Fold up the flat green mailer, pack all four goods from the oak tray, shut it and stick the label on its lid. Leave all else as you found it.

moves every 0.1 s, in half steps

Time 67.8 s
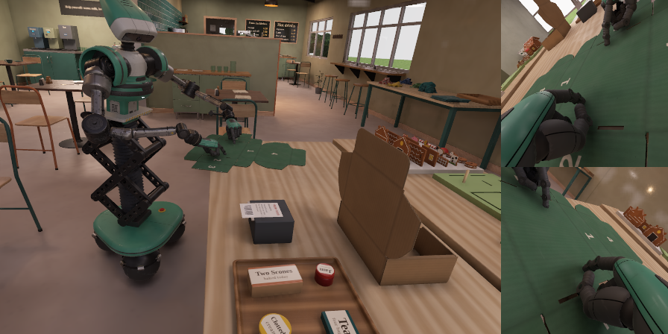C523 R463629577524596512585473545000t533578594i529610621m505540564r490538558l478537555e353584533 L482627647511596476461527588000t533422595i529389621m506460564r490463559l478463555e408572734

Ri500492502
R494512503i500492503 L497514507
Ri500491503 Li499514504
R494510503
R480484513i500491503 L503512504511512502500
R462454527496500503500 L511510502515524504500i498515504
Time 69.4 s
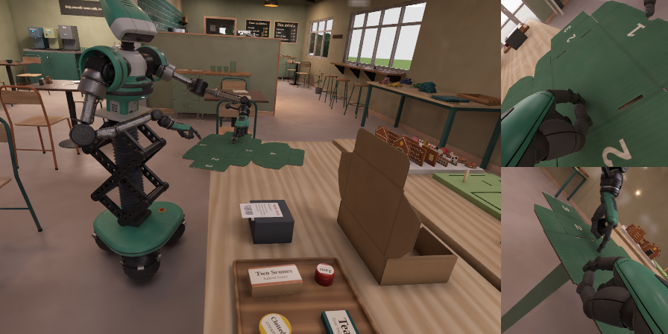C523 R425624619532595502587470540000t533578594i529610622m505540564r490538558l478537555e326598553 L490624647500600495515505599000t533422595i527389621m506460564r490463559l478463555e425565711

R463546557496514490500
R487568535496516488500 L497518507510502498500
R513562516498514490500
R527542504499510494500 Li501514504
R534514496499504496500 Li502514504
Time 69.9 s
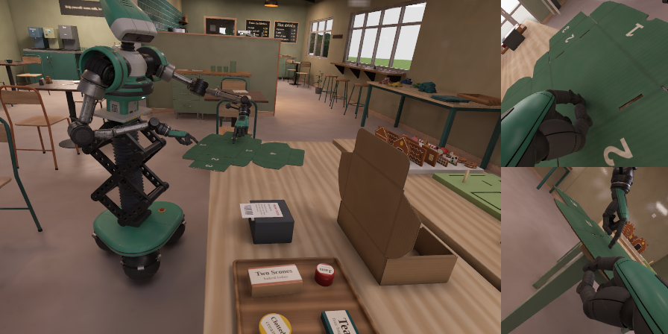C523 R423637627540592496588463530000t533578594i529610622m505540564r490538558l478537555e316601568 L490623647500600496516504599000t533422595i528389622m506460564r490463559l478463555e426565710

R530492495
R524478496
R521468494
R519462495500502502500i498503499 Li502514503
R519458495499502504500i497503499
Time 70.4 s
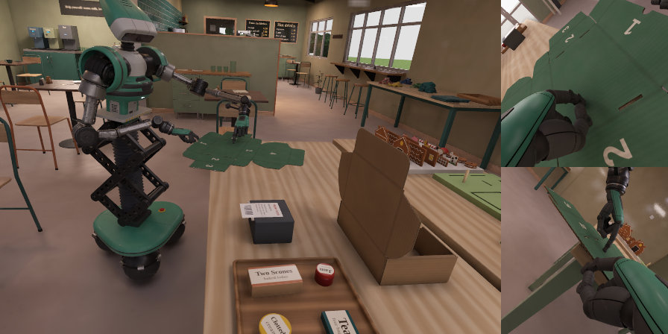C523 R428632626540591496588463530000t533578594i530604624m505540564r490538558l478537555e321602568 L490623647500600496516504599000t533422595i528390622m506460564r490463559l478463555e426565710

R520454497497502509500i497507497 Li502514503
R521452494496502515500i497508496 Li502515503
R527448493495502521500i498509496 Li502515504
R535442492496500525500i498508497
R543442493499500529500e610508514 Li502516504
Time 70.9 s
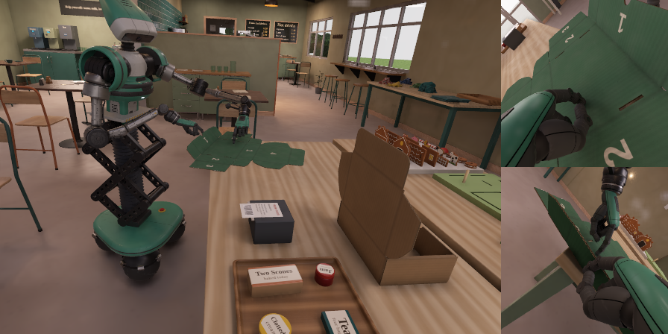C523 R432620625527596492592476531000t533578594i528608622m505540564r490538558l478537555e333605571 L491623647500600496516504599000t533422595i529390621m506460564r490463559l478463555e426565710

R552446494499498531500e633496498
R561456490499498531500i499506497e638482487
R569470489500498526500i500507497e627470481
R569486487501500518500e599466476 Li501516504
R565502487i500508497e569470474 L497520509
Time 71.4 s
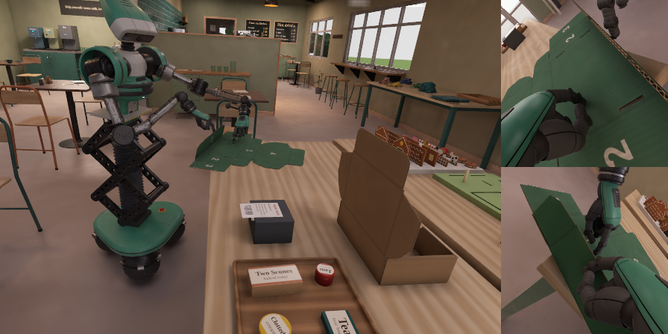C523 R446612622504600492594499533000t533578594i528606622m505540564r490538558l478537555e364601568 L491623647500600496516504599000t533422595i529391621m506460564r490463559l478463555e426565710

R557516489500502502500i499509497e542478483
R545522491i499509497 Li501516505
R513508496i499508497
R478488502i499510496
R455482507498502502500i499511496
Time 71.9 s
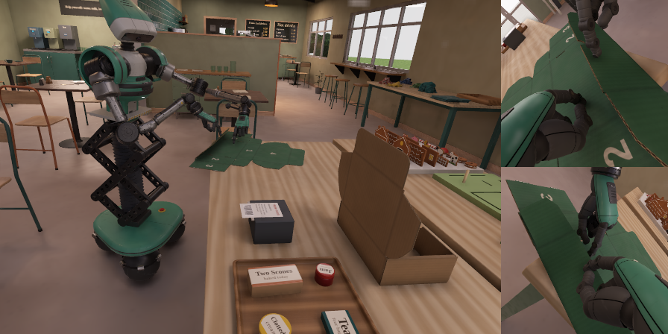C523 R451613621504600492595499532000t533578594i529612620m505540564r490538558l478537555e369598565 L491623647500600496516504599000t533422595i529390622m506460564r490463559l478463555e426565710

R443484509 Li501515504
R439496510i500504498
R439506510i500500499 L497518507
R444496503i500499500 L506492509510500498500
R453474496i500501500 L517458515508496499500
